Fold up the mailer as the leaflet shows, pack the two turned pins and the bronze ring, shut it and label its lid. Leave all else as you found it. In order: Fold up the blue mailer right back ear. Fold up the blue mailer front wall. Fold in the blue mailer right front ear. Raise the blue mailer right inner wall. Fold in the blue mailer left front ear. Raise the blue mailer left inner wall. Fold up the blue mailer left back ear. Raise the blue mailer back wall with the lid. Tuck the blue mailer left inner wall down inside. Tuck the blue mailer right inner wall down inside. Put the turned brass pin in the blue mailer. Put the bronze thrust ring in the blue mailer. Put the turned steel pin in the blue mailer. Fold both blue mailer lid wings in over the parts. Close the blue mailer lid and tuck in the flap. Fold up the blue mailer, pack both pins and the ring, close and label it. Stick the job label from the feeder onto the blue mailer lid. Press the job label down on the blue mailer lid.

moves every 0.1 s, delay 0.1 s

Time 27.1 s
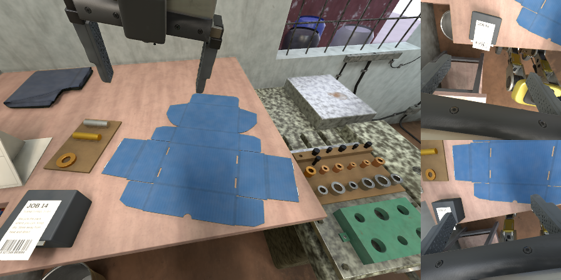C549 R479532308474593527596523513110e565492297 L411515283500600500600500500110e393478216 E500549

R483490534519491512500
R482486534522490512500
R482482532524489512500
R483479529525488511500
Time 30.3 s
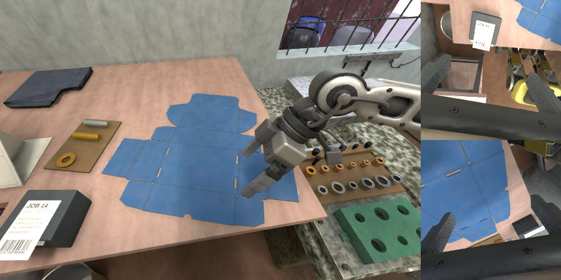C549 R524588301457590490487483402110e615540277 L411515283500600500600500500110e393478216 E500549

R543521507510491481500e506503491
R539516506508492483500e505502492
R534512505506494485500e504502493
R529509505505495487500e504502494
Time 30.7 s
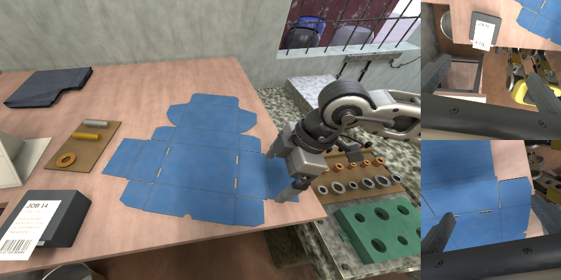C549 R542596304482598500497499400110e617541273 L411515283500600500600500500110e393478216 E500549

R524507504504496489500e503502495
R520505502503497491500e502501496
R514502502502498493500e503501497
R508501501501498496500
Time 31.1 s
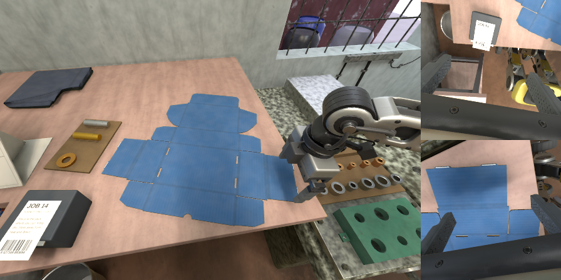C549 R552599305497600505503505400110e618542271 L411515283500600500600500500110e393478216 E500549

R503501500
hold
R500500500
hold
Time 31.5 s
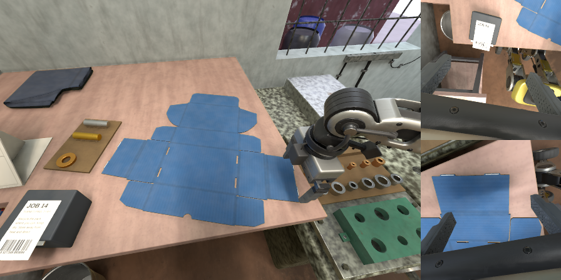C549 R553599306499600505504505400110e618542271 L411515283500600500600500500110e393478216 E500549

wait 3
L498501502501501501500
L495503506502503503500
L490507511503506505500e500499503
L485509517505509508500e501498503
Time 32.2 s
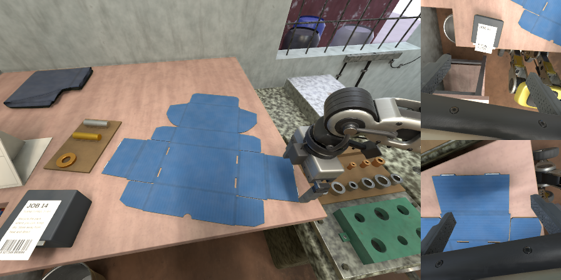C549 R553599306499600505504505400110e618542271 L409517286496600503600504496110e393478217 E500549

L480511522506512512500e501498504
L475512526507516515500e500498506
L472512530507520518500e500498507
L469510533506524521500e500498507
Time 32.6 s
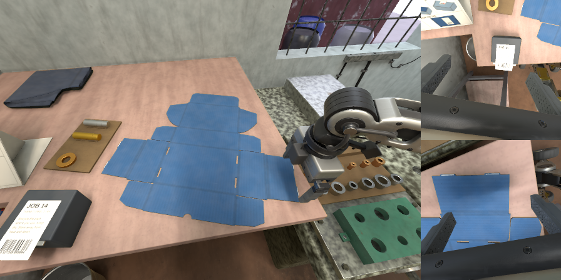C549 R553599306499600505504505400110e618542271 L399522297478596515593526475110e393477219 E500549

L468509536505528525500e500498508
L470507538503533528500e500498509
L473504539501536530500e500498509
L478502540499539533500e500498510
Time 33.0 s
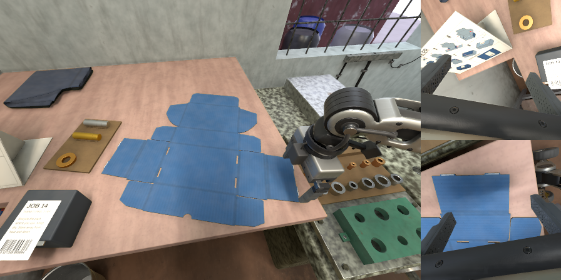C549 R553599306499600505504505400110e618542271 L386525312454582535556557441110e393476223 E500549

L486501541496542535500e500498510
L495502540493544537500e501498511
L504504537491545538500e501499510
L513506534490545538500e500499510
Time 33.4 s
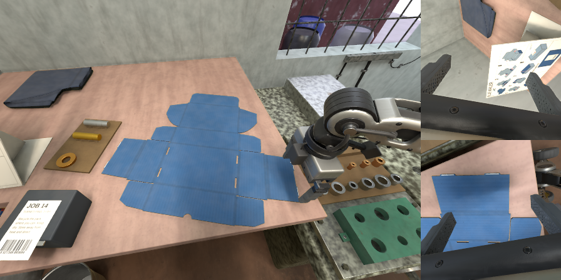C549 R553599305499600505504505400110e618542271 L383526329448559561477560423110e393476228 E500549

L521510529489544537500e499500510
L527514524489543535500e499500510
L531518518489541534500e500500509
L532519512490538531500e500500508
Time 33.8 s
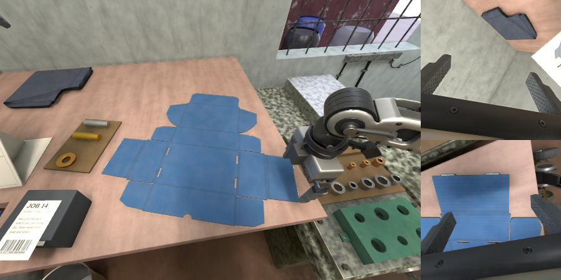C549 R553599306499600505504505400110e618542271 L394532340466547581414518453110e393475233 E500549

L532521506491535528500e499501507
L530521502492531524500e499501506
L526520498493527520500e499501506
L521517497495522516500e500500504
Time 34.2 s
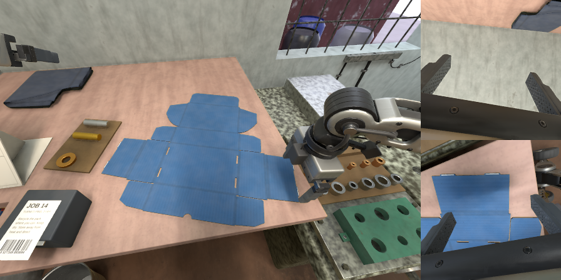C549 R553599306499600505504505400110e618542271 L407540341488549586402480497110e393476236 E500549

L516513496496517512500e500500503
L510509497497511508500
L505504499499505504500
hold
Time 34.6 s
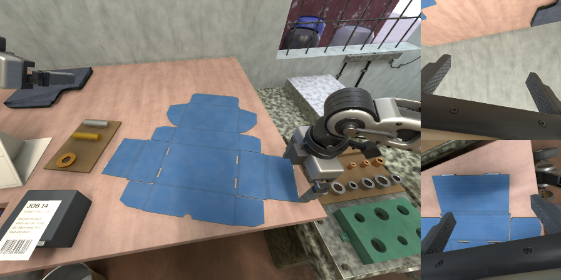C549 R553599306499600505504505400110e618542271 L411545340496552586407467516110e393476237 E500549

hold
L500500500
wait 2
L500499500500501499500
L500499500501502499500
L499498501502503498500
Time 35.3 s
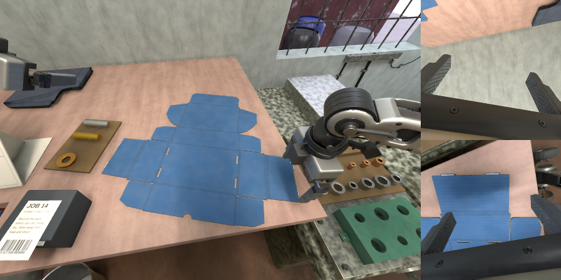C549 R553599306499600505504505400110e618542271 L411545340497551586407468516110e392477236 E500549

L499498501502505497500
L500498501503506496500
L501498501504508496500
L503500500505509496500
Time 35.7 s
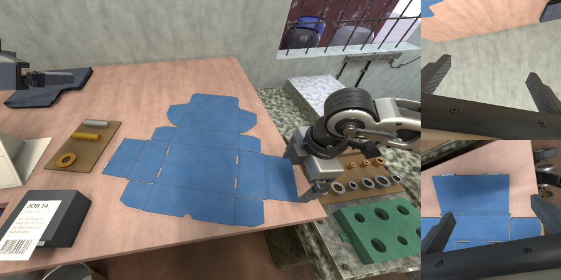C549 R553599306499600505504505400110e618542271 L411544340506548588407472522110e386483232 E500549

L505501499505511495500
L508503499505513495500
L511506498505515495500
L517510497505517496500
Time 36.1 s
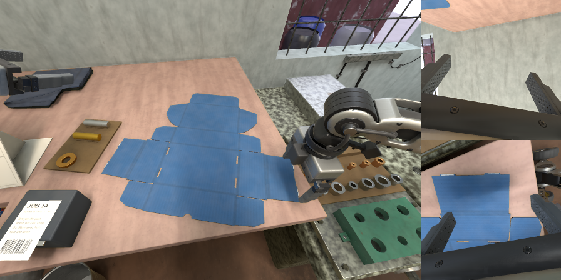C549 R553599306499600505504505400110e618542271 L414545340525540588410476536110e378496228 E500549

L522513496506519497500
L529516495506521498500e484547504
L536519493505523499500e487551510
L542523491504525500500
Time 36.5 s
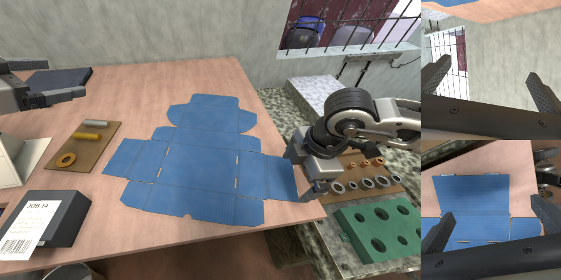C549 R553599306499600505504505400110e618542271 L425550338551532580423475559110e371515230 E500549

L548525489505528502500
L554527486506530504500
L558529482506531506500e504546534
L559530479506532508500e508539537
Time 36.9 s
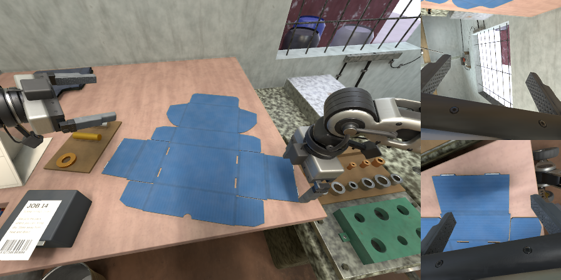C549 R553599306499600505504505400110e618542271 L446562333579529555454468583110e371535241 E500549

L560530477508534511500e513534543
L557533475508535514500e518528547
L551533475508534517500e521520548
L544534475509533519500e525515548
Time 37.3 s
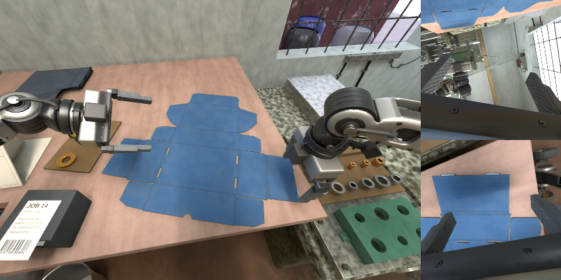C549 R553599306499600505504505400110e618542271 L471575323590540515506454589110e378548261 E500549

L537534477510532520500e527509546
L528532481512530522500
L520530487513528523500
L513528492513526524500
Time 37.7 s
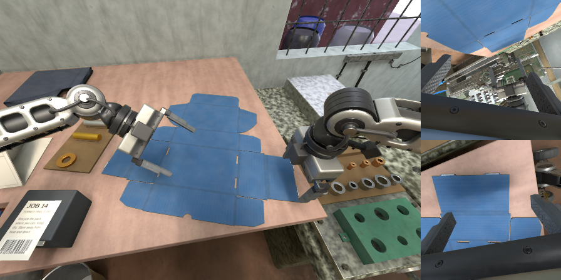C549 R553599306499600505504505400110e618542271 L485589314573567485558452566110e390550279 E500549

L507524498513524524500e532488536
L502519503514521523500
L499515508514518522500
L497510511513516521500
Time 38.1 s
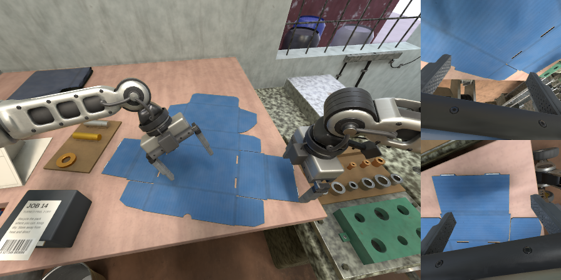C549 R553599306499600505504505400110e618542271 L488599313539590481589468532110e403545293 E500549

L496506513512513519500
L496503513511511516500
L496501512510509514500
L496499510508507511500
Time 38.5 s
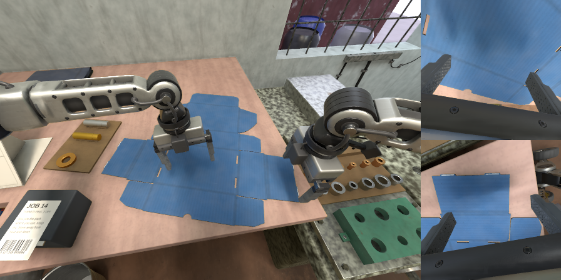C549 R553599306499600505504505400110e618542271 L486601319511599493599490511110e413540300 E500549

L497499508506505508500
L499499505504503505500
hold
hold
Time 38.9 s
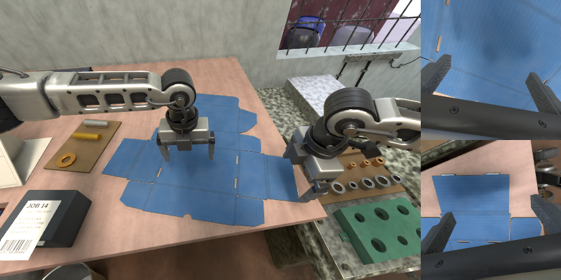C549 R553599306499600505504505400110e618542271 L485601322500600500600500504110e417538301 E500549

R501520499500500499480 L497517495500499500460
R501538499 L495533492499499499460
R501537500 L497535493499500499460
R501525502 L499525498500500500460
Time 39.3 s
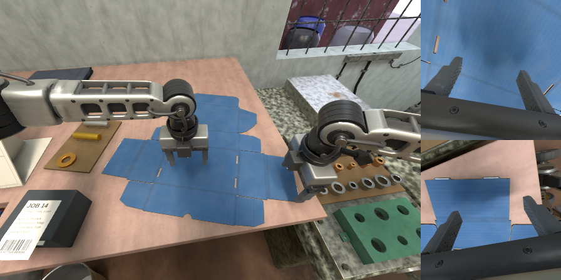C549 R554609305500600505504505400090e618546271 L484609320500600499600500505057e416543300 E500549

R501518503 L500519499500500500460
R501514504 L500515500500500500470
R502507513 L500509500
R505502522
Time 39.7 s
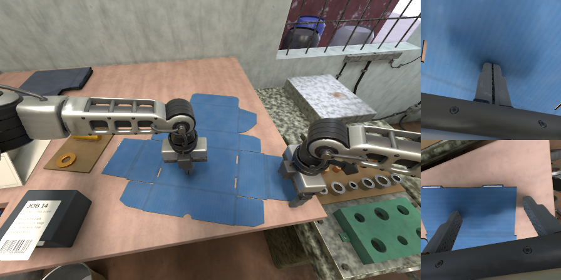C549 R554616307500600505504505400090e616549272 L484616319500600500600500504000e416546300 E500549

R507500530
R507500533
R505499529
R504499523
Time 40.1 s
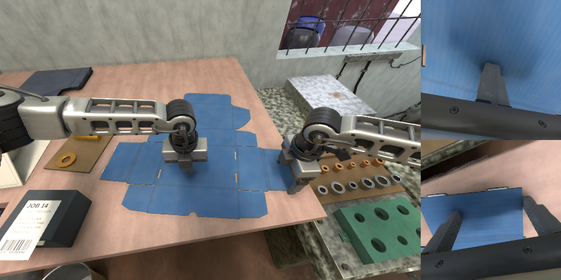C549 R557616319500600505504505400090e614549276 L484616320500600500600500505000e417546300 E500549

L499498499
R501499501501500500500 L499494499500500500533
R500495497 L495493504
R498491496 L491495509500500500540
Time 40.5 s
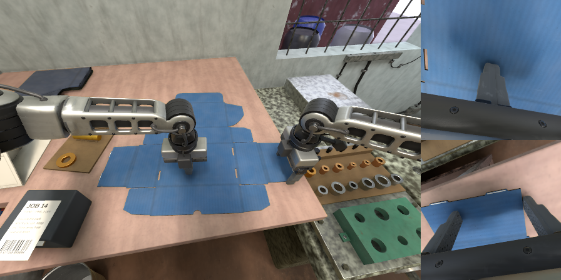C549 R558616323500600505504505400090e614548276 L484615320500600500600500504016e416545300 E500549

R488492492 L485497515500500500536
R477497486 L483498517500500500540
R465499479e488503514 L484498516500500500533
R457500473e482507518 L488498512
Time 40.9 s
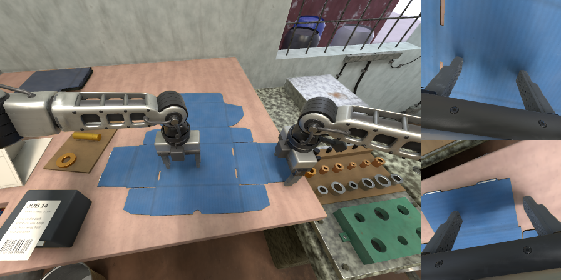C549 R551613318500600506504505400090e611549279 L477614326500600500600500505095e412543298 E500549

R454499472 L493499507
R454499471
R454499472
R455499472
